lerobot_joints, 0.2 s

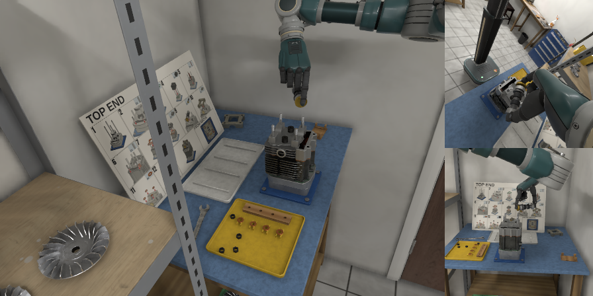R joints 36 63 -29 77 103 -108 -105, 435 -393 1066, -1 0 -100, -39 92 1, 54, tips 15 0 125, 15 93 126, 6 45 63, -11 42 56, -22 42 51. Torso joints 862. Base. Camera 253 384 1443, 41 -72 -57, -90 -43 -10
{"j1.pos": 36.2, "j2.pos": 63.4, "j3.pos": -28.7, "j4.pos": 77.3, "j5.pos": 102.7, "j6.pos": -107.8, "j7.pos": -104.5, "grip.pos": 57, "thumb_x.pos": 15.1, "thumb_y.pos": -0.5, "thumb_z.pos": 125.3, "index_x.pos": 14.9, "index_y.pos": 92.7, "index_z.pos": 126.5, "middle_x.pos": 6.2, "middle_y.pos": 44.8, "middle_z.pos": 63.0, "ring_x.pos": -10.5, "ring_y.pos": 42.3, "ring_z.pos": 55.8, "little_x.pos": -22.1, "little_y.pos": 41.8, "little_z.pos": 51.1, "t1.pos": 861.9, "forward.pos": 0.0, "left.pos": 0.0, "turn_left.pos": 0.0}

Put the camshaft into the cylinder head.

{"j1.pos": 47.7, "j2.pos": 61.4, "j3.pos": -43.3, "j4.pos": 78.9, "j5.pos": 103.3, "j6.pos": -113.0, "j7.pos": -114.1, "grip.pos": 41, "thumb_x.pos": 15.7, "thumb_y.pos": 20.5, "thumb_z.pos": 126.1, "index_x.pos": 15.3, "index_y.pos": 75.6, "index_z.pos": 127.6, "middle_x.pos": 6.3, "middle_y.pos": 44.9, "middle_z.pos": 63.0, "ring_x.pos": -10.7, "ring_y.pos": 42.5, "ring_z.pos": 55.6, "little_x.pos": -21.5, "little_y.pos": 41.3, "little_z.pos": 51.3, "t1.pos": 861.7, "forward.pos": 0.0, "left.pos": 0.0, "turn_left.pos": 0.0}
